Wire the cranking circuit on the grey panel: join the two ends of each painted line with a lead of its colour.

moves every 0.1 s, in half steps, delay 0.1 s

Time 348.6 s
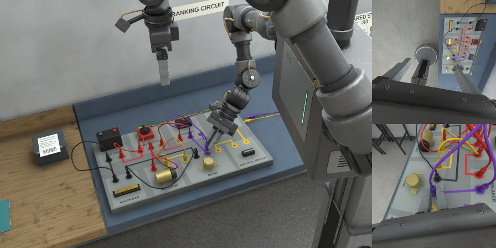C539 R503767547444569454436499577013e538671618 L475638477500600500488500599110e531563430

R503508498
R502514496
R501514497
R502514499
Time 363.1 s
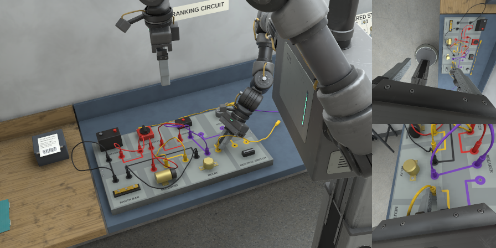C539 R514771550444576467449500586013e567678620 L476638477500600500488500599110e531563430

R502522499
R502524499
hold
hold
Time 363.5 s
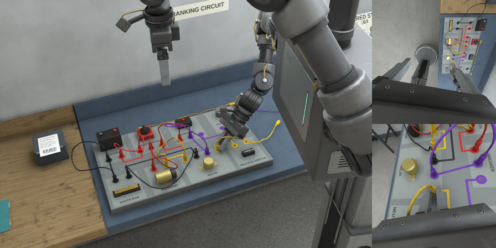C539 R514772550443575467450500586013e568679620 L476638477500600500488500599110e531563430

hold
hold
R503510501
R503506501
R503502501
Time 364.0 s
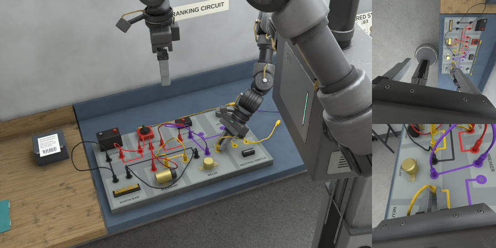C539 R514772550443575467450500586013e568679620 L476638477500600500488500599110e531564430

R502498499
hold
hold
hold
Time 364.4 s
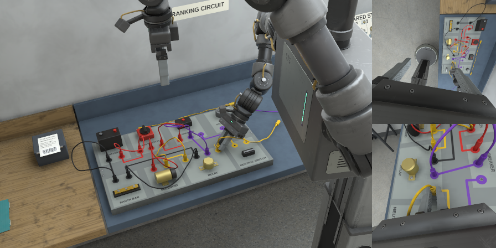C539 R514772550444576467449500586013e567679620 L475638477500600500488500599110e531564430

hold
R503498501500500500515
hold
hold
hold
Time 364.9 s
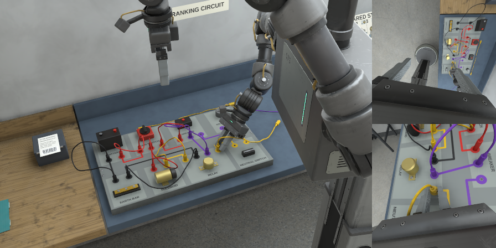C539 R514772550444576467449500586028e567678620 L475638477500600500488500599110e531563430

R503498501
R513484501
R529468504501500497500
R558446511503500493500
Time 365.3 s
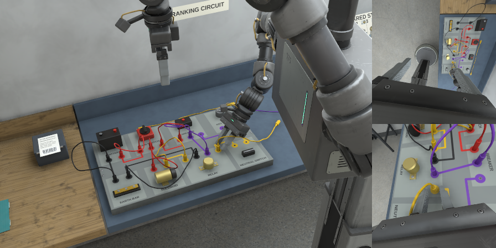C539 R517769551445577467449500586028e567676621 L475638477500600500488500599110e531564430

R580436517504498485500
R587440520507496468500
R577456520510492454500
R557472519512492450500
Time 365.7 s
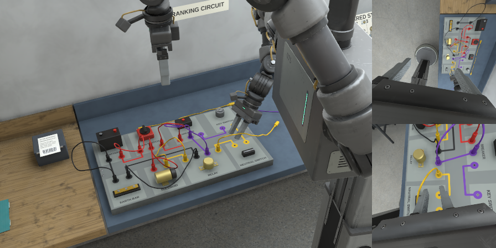C539 R530759554456584469448505586028e564664625 L476638477500600500488500599110e531564430

R543484516511492456500
R534490513510494462500
R531492513509494467500
R529494514508494470500
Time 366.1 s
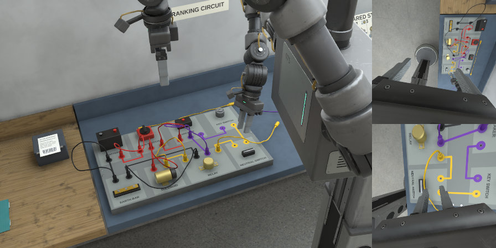C539 R538756556483595474447514584028e554650627 L475638477500600500488500599110e531564430

R526494513508494470500
R525496512508494470500
R524496513509494472500
R527498515511494470500
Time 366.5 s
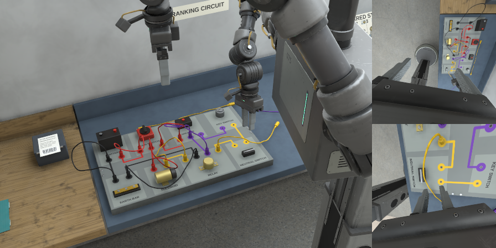C539 R543755559502598478447519582028e552650626 L476638477500600500488500599110e531563430

R531498517513494469511
R541500520515494465500
R549500529520494462522
R565502545525496463500e479558480
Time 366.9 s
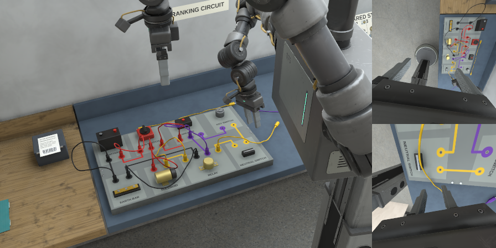C539 R550755562522597487448523582044e551660625 L476638477500600500488500599110e531564430

R577504561533498470510e475528488
R579506582535506488500e493476505
R572506596534512503500
R555504608528514509500
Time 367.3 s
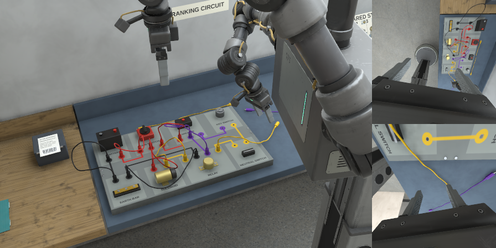C539 R563755575536593505452514587060e548665623 L475638477500600500488500599110e531563430

R540504604523512508500
R527512578
R524518545506502501500
R519518516
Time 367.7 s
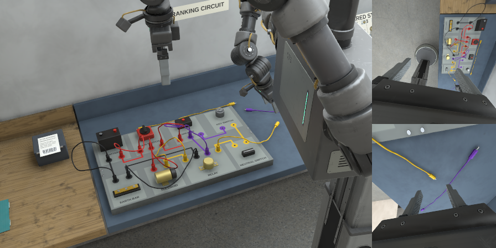C539 R571757592533593515458500591060e551649626 L476638477500600500488500599110e531563430

R512510504
R506504498
hold
hold
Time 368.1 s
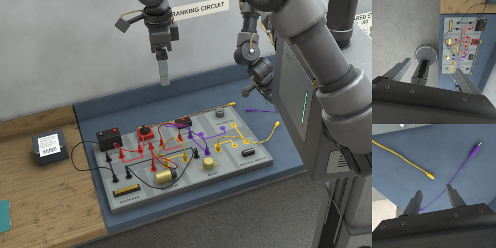C539 R573759593533593515457500591060e552648626 L475638477500600500488500599110e531563430

hold
hold
R505516497506496488471
R509530496514492478500
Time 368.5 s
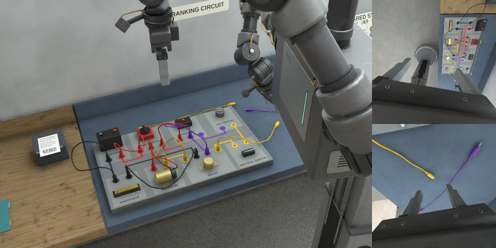C539 R574760593535592516457500590060e552651626 L475638477500600500488500599110e531563430

R509540496517490471500
R509538499517490471500e479624463
R510538498517490471500e450606457
R509536499516490474500e423584449
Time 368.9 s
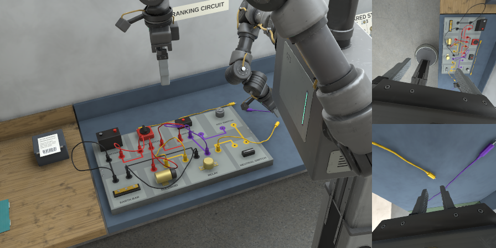C539 R576767592549583527452500587031e549674620 L476638477500600500488500599110e531563430

R506536501516488474500e409568446
R507536503516490474500e413562441
R508540504516490474500e424568433
R509542506516490477500e441564436
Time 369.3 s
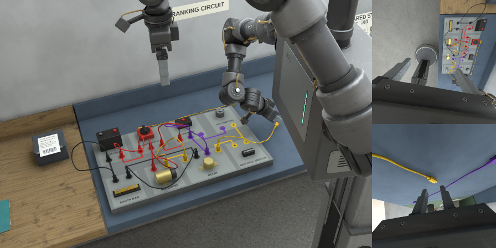C539 R577774592559572538446500584031e536683613 L475638477500600500488500599110e531563430

R508538504510494486500e463546453
R507528503504498495469e483524475
R504516502
hold
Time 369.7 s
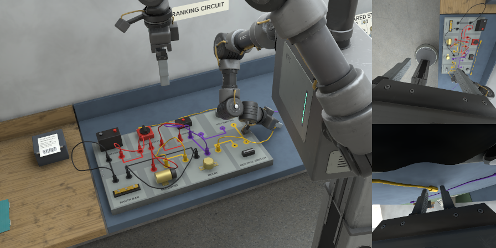C539 R578780594563564544443500582031e528693603 L475638477500600500488500599110e531563430

hold
hold
hold
hold
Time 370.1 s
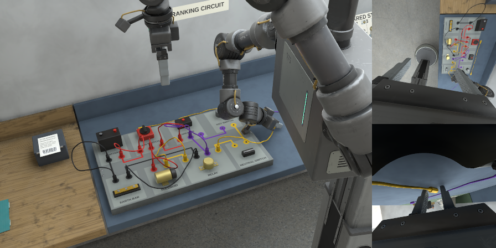C539 R579781594563564544443500582018e528693603 L475638477500600500488500599110e531563430

hold
hold
hold
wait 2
R498478497e490488502
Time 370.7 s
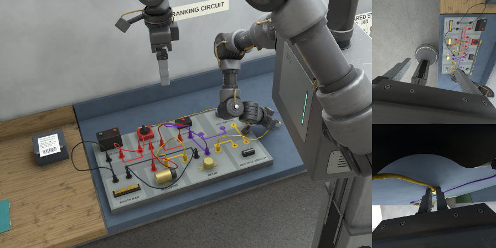C539 R579781594563564544443500582012e528693603 L475638477500600500488500599110e531563430

R495454493496500501500e480464514
R488428486479500508500e489416547
R485418479460504516500e527374581
R481424472445510519500
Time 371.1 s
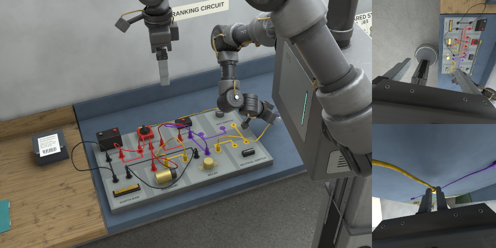C539 R577769591560572535443507582012e527679611 L475638477500600500488500599110e531563430

R479442470439514518500
R476456473434516517500
R473460472431518516500
R468464471431522516500
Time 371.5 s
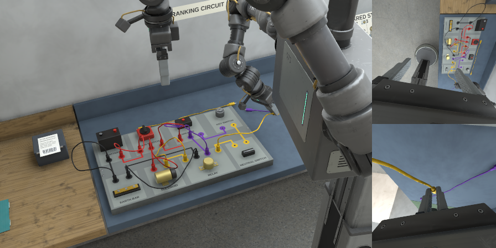C539 R573760586554584502449531580012e541659623 L476638477500600500488500599110e531563430

R464466469431528516500
R463468467431532516500
R463470467433536515500
R463472467435540516500
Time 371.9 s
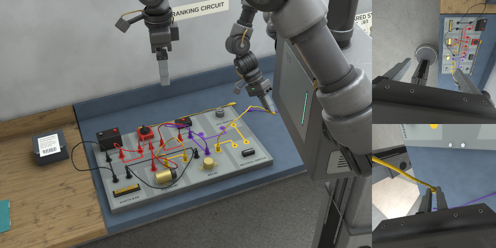C539 R567754580542580456458560568012e556642627 L475638477500600500488500599110e531563430

R459472465439544518500
R458474464448546519500
R457476462458546520500
R457478462470544521500
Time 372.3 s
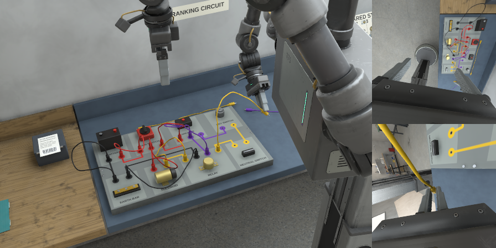C539 R559748572513557419467579551012e559640627 L475638477500600500488500599110e531563430

R454478461483542524500
R448480456498542533500e497502499 Le500500500
R440482452511540541500e493504500
R437486451527534547500e493506500
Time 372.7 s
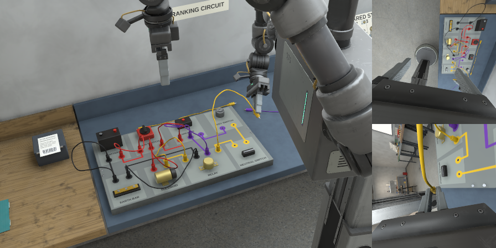C539 R550745565484552416467577554012e559641627 L476638477500600500488500599110e531563430

R434490451541526549500e491516501
R435498455552514544500
R439508462559504537500
R444528475564496529500
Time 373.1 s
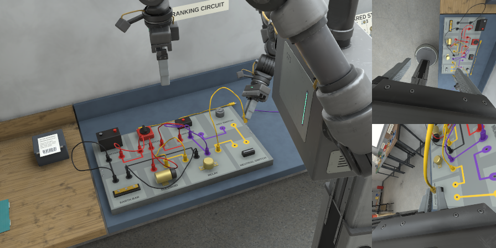C539 R538743556456563436457547577012e558643627 L476638477500600500488500599110e531563430

R455550487564494526500
R472578502555496520500
R491594511542498515500e481624472
R499590513525500507500e490596475
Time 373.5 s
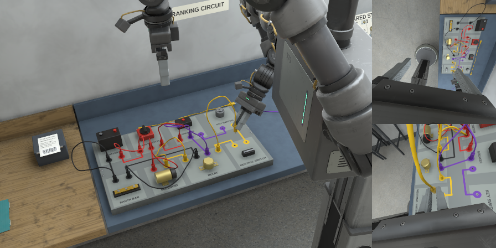C539 R530754554447575461450508586012e553658625 L475638477500600500488500599110e531563430

R501570509
R501542504503500501500
R501522502
hold
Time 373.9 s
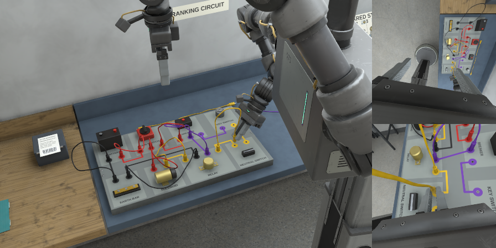C539 R530766556445577467449500586012e551672621 L476638477500600500488500599110e531563430

hold
R500500500
hold
hold
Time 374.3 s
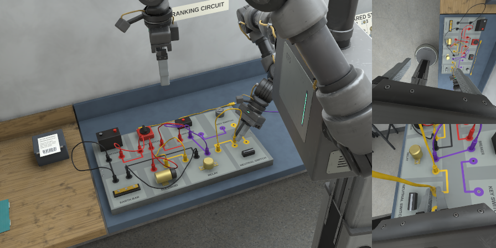C539 R530766556445577467449501586012e551672621 L476638477500600500488500599110e531563430

hold
R500506500
R498512501
R498516501
R500516500
